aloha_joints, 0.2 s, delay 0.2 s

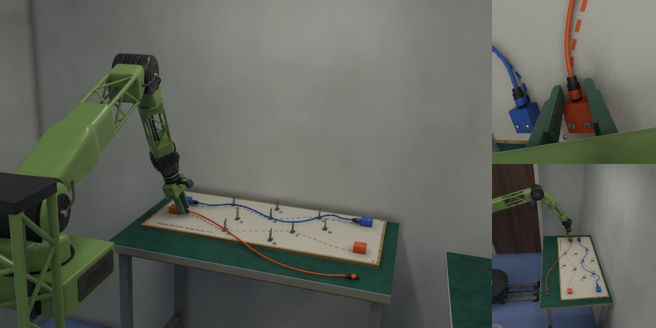R joints -7 70 76 -38 30 -48, 1064 41 25, 20 -28 -94, -98 3 -22, 31. Torso joints 833. Base. Camera -858 -696 859, 93 24 -29, 26 -96 4
[-0.114, 1.222, 1.319, -0.660, 0.521, -0.833, 0.30, 0.833, 0.000, 0.000, 0.000]

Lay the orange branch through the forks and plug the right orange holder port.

[-0.104, 1.126, 1.428, -0.655, 0.510, -0.881, 0.35, 0.833, 0.000, 0.000, 0.000]
